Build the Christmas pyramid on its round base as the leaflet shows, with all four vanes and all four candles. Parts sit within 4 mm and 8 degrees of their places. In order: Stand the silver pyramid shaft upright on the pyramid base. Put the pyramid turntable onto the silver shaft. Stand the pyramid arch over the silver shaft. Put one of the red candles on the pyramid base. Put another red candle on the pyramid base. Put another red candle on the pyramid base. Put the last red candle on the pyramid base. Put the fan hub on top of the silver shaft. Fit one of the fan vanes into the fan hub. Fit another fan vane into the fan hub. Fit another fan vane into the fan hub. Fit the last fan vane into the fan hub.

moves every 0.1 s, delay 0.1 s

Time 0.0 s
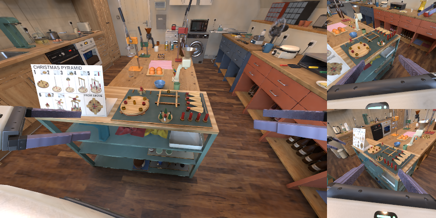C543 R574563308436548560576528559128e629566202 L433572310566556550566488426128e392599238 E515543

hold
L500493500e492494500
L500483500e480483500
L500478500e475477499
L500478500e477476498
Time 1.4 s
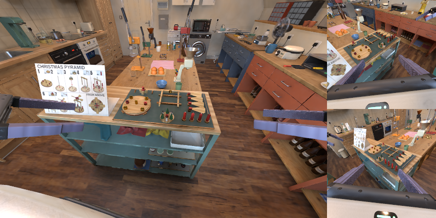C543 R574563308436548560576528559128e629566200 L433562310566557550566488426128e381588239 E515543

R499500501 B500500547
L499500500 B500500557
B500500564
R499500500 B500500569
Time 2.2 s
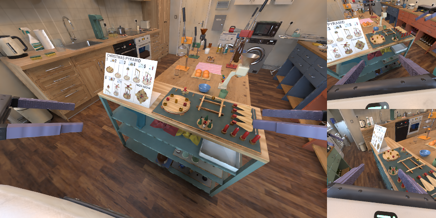C543 R574563308436548560576528559128e629565198 L433562310566556550566488426128e382588241 E515543

B500500565
B500500558
B500500550
B500500539
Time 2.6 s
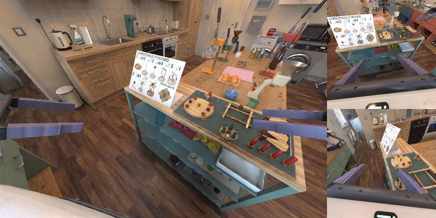C543 R574563308436548560576528559128e629565199 L433562310566556550566488426128e382588240 E515543

R501500499 B500500528
L501500501 B500500516
R501500499 B502500505
R501500500 B510500500
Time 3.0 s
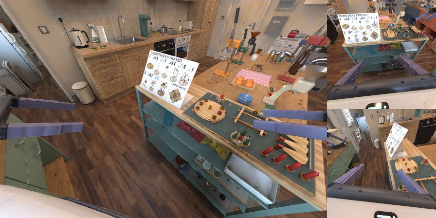C543 R574563308436548560576528559128e629565202 L433562310566556550566488426128e381588238 E515543

B523500499
L501501502 B536500500
B546500501
B554500501
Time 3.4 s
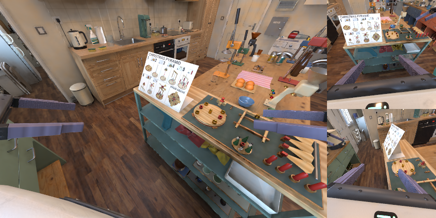C543 R575563308436548560576528559128e628566199 L433562310566556550566488426128e380588236 E515543

B559500500
B560500500
B558500501
B554500501
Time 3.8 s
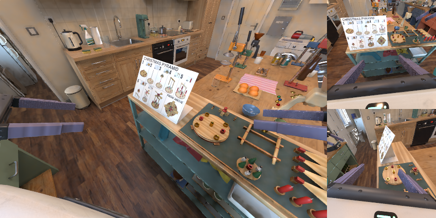C543 R574563308436548560576528559128e628565198 L433562310566557550566488426128e380588234 E515543

B547500500
B536500500
B524500500
B511500500
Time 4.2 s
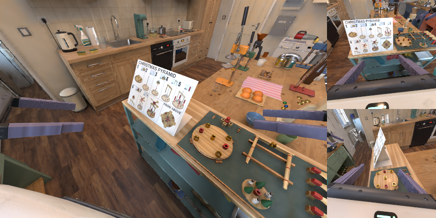C543 R574563308436548560576529559128e628565200 L433562310566557550566488426128e380588236 E515543

B502500494
B499500479
L501500500 B499500462
R502501500 B500500448
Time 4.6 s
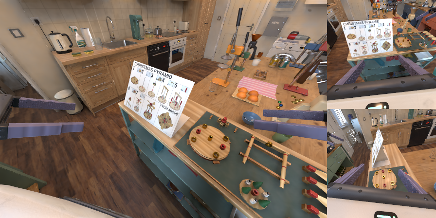C543 R575563308436548560576528559128e629565204 L434562310566556550566488426128e381588236 E515543

B501500440
B501500439
B500500444
B500500456
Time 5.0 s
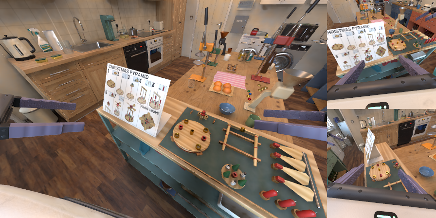C543 R575563308436548560576528559128e629566204 L434562310566557550566488426128e380588235 E515543

B500500472
L499500500
R498500501
hold
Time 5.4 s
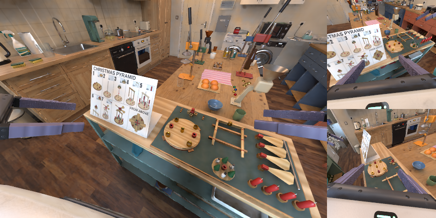C543 R575563308436548560576528559128e629566201 L434562310566557550566488426128e381588238 E515543

hold
hold
E497500
E479502
E449506
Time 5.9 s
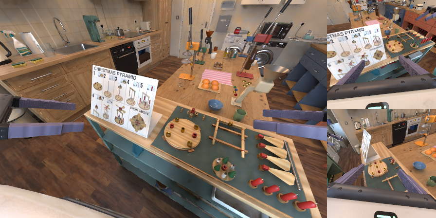C543 R574563308436548560576528559128e629566202 L433562310566556550567488426128e381588238 E514543

E417509
E396511
E394511
E412509
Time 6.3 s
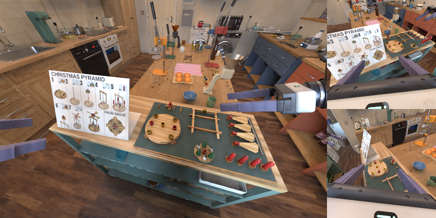C545 R548562327421548538555528579128e631565242 L413562288548556567585488449128e384587203 E497545

E445506
hold
hold
hold
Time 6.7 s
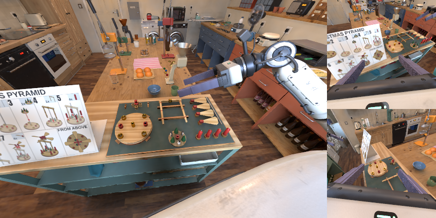C547 R517561337413548513529528591128e622564281 L399561259526556578597488477128e397587170 E480547

hold
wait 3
R500501501
R501504504498501499500
R503508508496502498500e497502504
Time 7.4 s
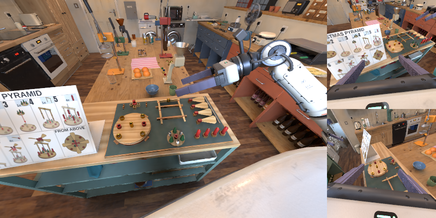C547 R516562338413548512528529592128e621564282 L399561258525556579597488478128e398587169 E479547

R505512511495502496500e495502507
R507516514493503495500e494501509
R508521517491504493500e493500511
R510524518490504492500e491499514
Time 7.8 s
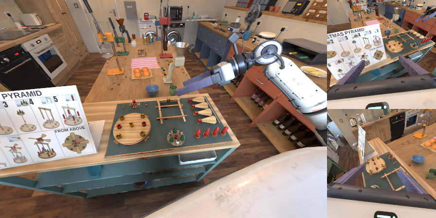C547 R518568343417554510534536587128e619565285 L399561258525556579597488478128e398587169 E479547

R512527520488505490500
R514530520487506488500
R516530519487507487500
R519530519487508485500e489491518
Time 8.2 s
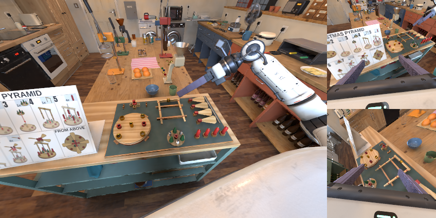C547 R524580352427568505547545576128e615564292 L399561258525556579597488478128e398586168 E479547

R522530518487508483500e488487519
R526527517487509482500e487486519
R530523516487510481500e487484519
R534518515488511480500e487483518
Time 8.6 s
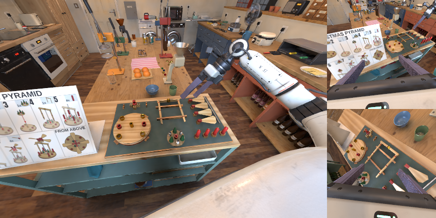C547 R535593360447585496568544559128e609560300 L399561258525556579597488478128e398587168 E479547

R537512513489511480500e488482516
R538507511490512480500e489480514
R539501509492512480500e489481513
R538496508493512482500e491481510
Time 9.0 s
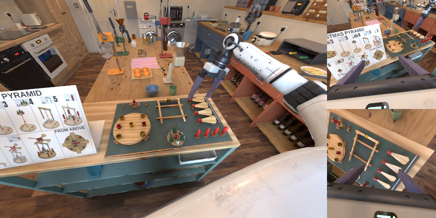C547 R551598365474596488588529538128e604551308 L399561258525557579597488478128e398587168 E479547

R536492506494512484500e492481509
R533490505496511485500e493484507
R528490503497509487500e494486506
R523490501497508490500e495488505
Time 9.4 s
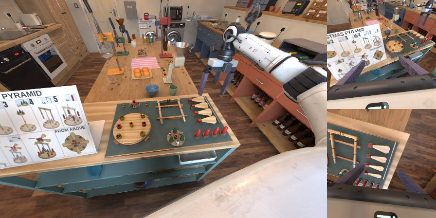C547 R567594367495598482598509520128e600544312 L399561258525556579597488478128e398587169 E479547

R517491501498506493500e498491501
R510495501499503496500
R504498500500501498500
hold
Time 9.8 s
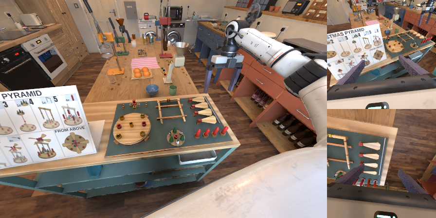C547 R573591368502598479599501512128e599539313 L399561258525556579597488478128e398586169 E479547

hold
R500506499500500500460
R500512498500500500460
R500514498500500500460e504500498
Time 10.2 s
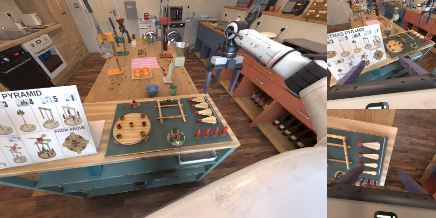C547 R573593367503598479599500512128e599540313 L399561258525556579597488478128e398586169 E479547

R499514498e503499499
R499514497500500500460e504503497
R500514497500500500460e504504497
R501514498500500500460
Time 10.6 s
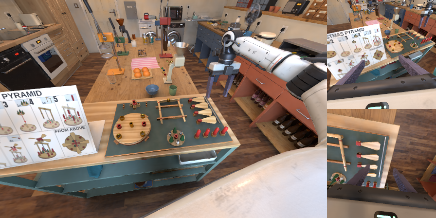C547 R573599366503598479599500512088e601540312 L399561258525556579597488478128e398586169 E479547

R500514497500500500460
R500514497500500500460
R500514497500500500460
R500515497500500500464
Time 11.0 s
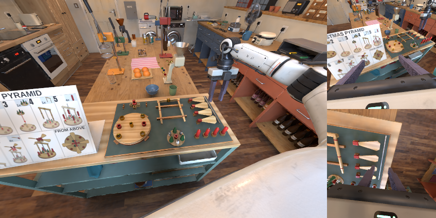C547 R573605365503598479599500512048e602543311 L399561258525556579597488478128e398586169 E479547

R500515497
R500516497
R501516497
R501517497
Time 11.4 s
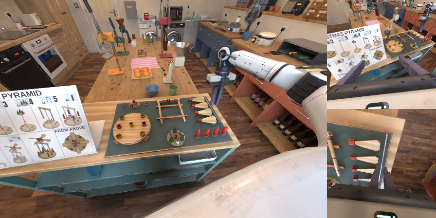C547 R573612364503598479599500512014e603545310 L399561258525556579597488478128e398586169 E479547

R500517497
R500516497
R500514497500500500486
R500508498
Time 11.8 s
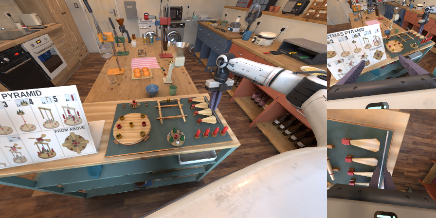C547 R574620362503598479599500512014e604547309 L399561258525556579597488478128e398586169 E479547

hold
hold
hold
hold
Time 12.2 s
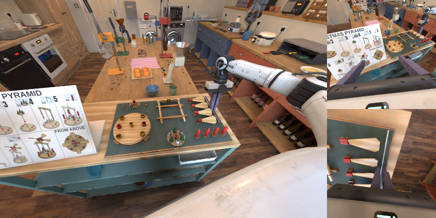C547 R573621362503598479599500512007e604548308 L399561258525556579597488478128e398586169 E479547

R500499500
R500491500
R499481500
R494475500502498501500
R486474500505495501500
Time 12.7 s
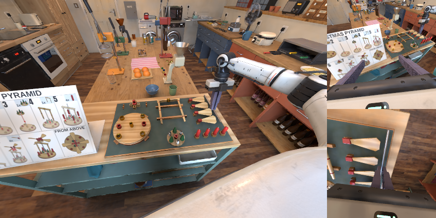C547 R573617362503598479599500512007e604547308 L399561258525556579597488478128e398586168 E479547

R471472499509490502500
R457470498512484503500
R450471497515480505500
R448474495517478508500
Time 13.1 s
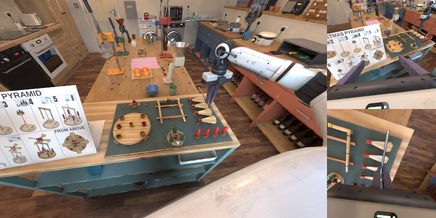C547 R561604361502600493596500528007e606543307 L399561258525556579597488478128e398586168 E479547

R450478495517477510500
R452482495517477512500
R455485494516476513500
R457487493515476514500
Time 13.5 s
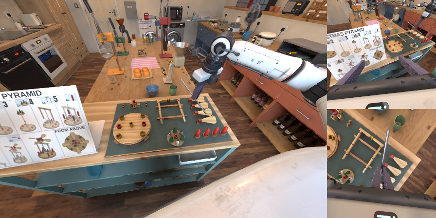C547 R539594360487597519581500559007e609542305 L399561258525557579597488478128e398586169 E479547

R458488492513476516500
R458489491511475518500e512501488
R458490489510475519500
R458491488509476520500
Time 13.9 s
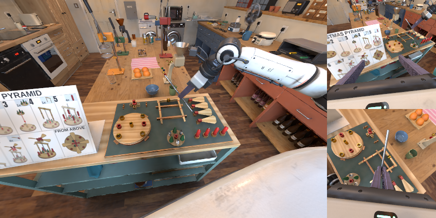C547 R519588356456586527553500585007e614543301 L399561258525556579597488478128e398586169 E479547

R458491486507476520500
R458491485505476521500
R455492483503476521500
R453493481501477521500
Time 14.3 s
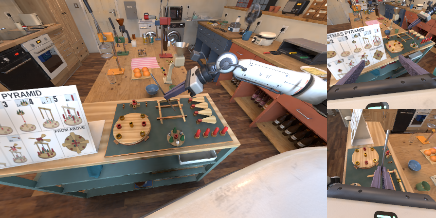C547 R500584349425564513518501598007e614548300 L399561258525556579597488478128e398586169 E479547

R449495478500477521500
R446497475499477520500
R446499474497480517500
R450501475497484514500
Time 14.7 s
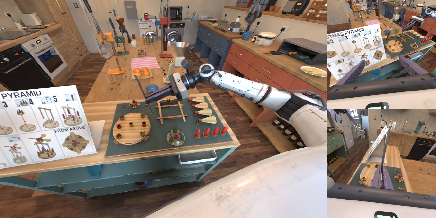C547 R478582340409537483481501598007e599562307 L399561258525557579597488478128e398586169 E479547

R462503480498489510500
R476504487498493506500
R489502494
R497501498
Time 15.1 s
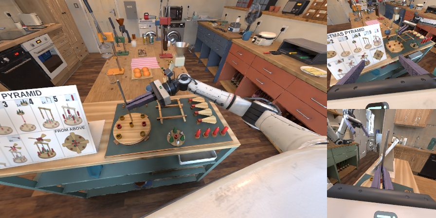C547 R460583331409521464463500593007e582573311 L399561258525557579597488478128e398586169 E479547

hold
hold
hold
R499502500
R499504499501500500500
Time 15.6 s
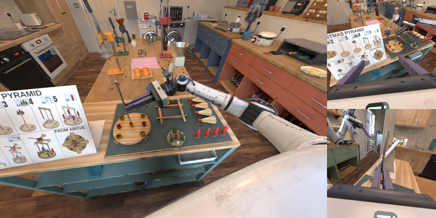C547 R460583331409521464463500593007e581573311 L399561258525556579597488478128e398586169 E479547

R499505499
R500505500
R500505500
R500505500
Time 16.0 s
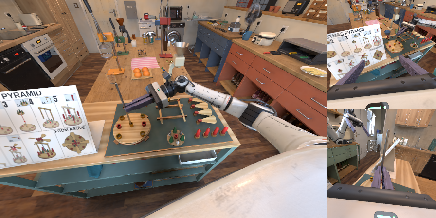C547 R459585331409521464463500593007e581574311 L399561258525556579597488478128e398586169 E479547

R500506500
R500507500
R500505501
R500505501
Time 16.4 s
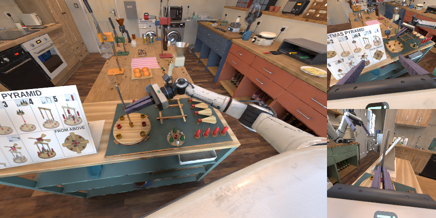C547 R459587330409521464463500593007e581575310 L399561258525556579597488478128e398586168 E479547

R499505500
R499505500
R500505500
R500505500
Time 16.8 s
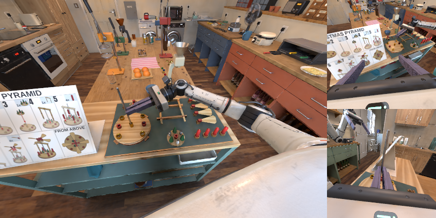C547 R459590330409521464463500593007e580576310 L399561258525556579597488478128e398586169 E479547

R500505500
R500505501
hold
R500500500500500500500
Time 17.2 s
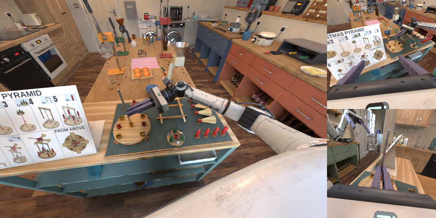C547 R459591331409521464463500593007e580577309 L399561258525556579597488478128e398586169 E479547

R499500500
hold
hold
hold
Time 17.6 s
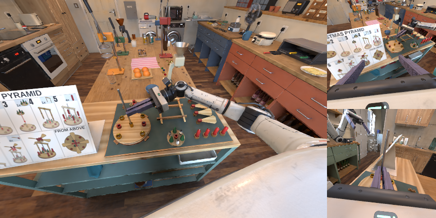C547 R459591330409521463463500593007e580577309 L399561258525556579597488478128e398586169 E479547

hold
R500500500500500500521
hold
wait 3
R507499503
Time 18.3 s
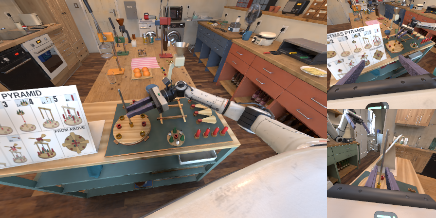C547 R459591330409521463463500593028e580577309 L399561258525556579597488478128e398586169 E479547

R517496507
R525494508501501499500
R531493506502502497500
R540495500503505493500
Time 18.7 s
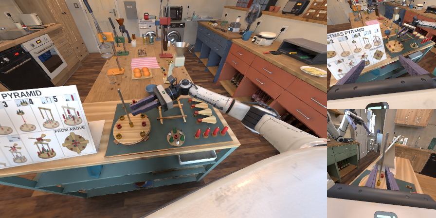C547 R466590333409522464463500593028e585575308 L399561258525556579597488478128e398586168 E479547

R550499493504508488540
R554505488505511482540
R554512485505514478540
R553518483504515476540
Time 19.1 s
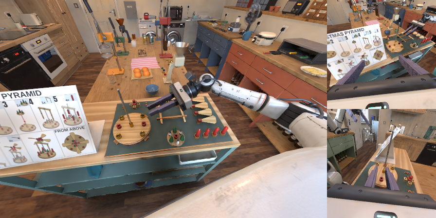C547 R487589331411541478475500597028e607563301 L399561258525556579597488478128e398586169 E479547

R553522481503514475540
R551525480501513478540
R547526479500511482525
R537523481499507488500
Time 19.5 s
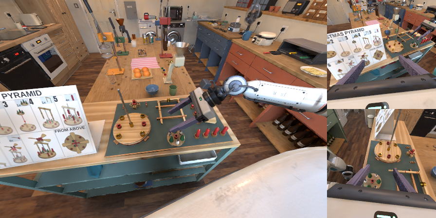C547 R510599322429570499498499600098e624545287 L399561258525556579597488478128e398586169 E479547

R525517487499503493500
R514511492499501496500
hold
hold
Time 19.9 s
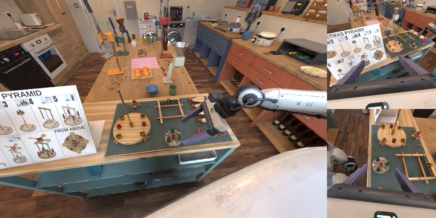C547 R523607316438579504505500600103e629538279 L399561258525556579597488478128e398586169 E479547

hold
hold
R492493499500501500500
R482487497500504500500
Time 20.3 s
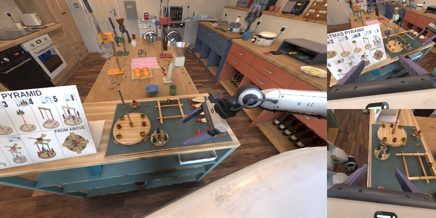C547 R523607316439579503505500600103e629538279 L399561258525556579597488478128e398586169 E479547

R468494497500509500500
R458503497500512500500
R463507498500510500500
R475507500500507500500
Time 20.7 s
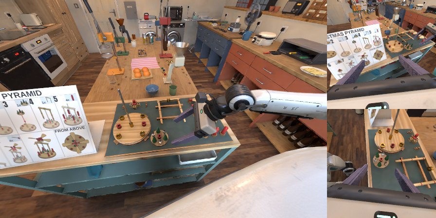C547 R509605315440579510517500599103e623548288 L399561258525557579597488478128e398586169 E479547

R487505499e491508511
Re498501503
hold
hold
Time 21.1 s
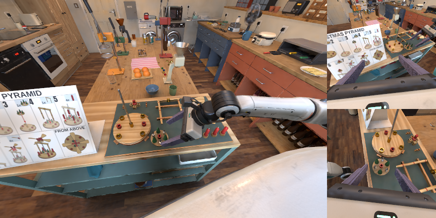C547 R502607314440579514523500597103e617554294 L399561258525556579597488478128e398586169 E479547

R495507502
R489515503
R487518503500500501500
R488517503
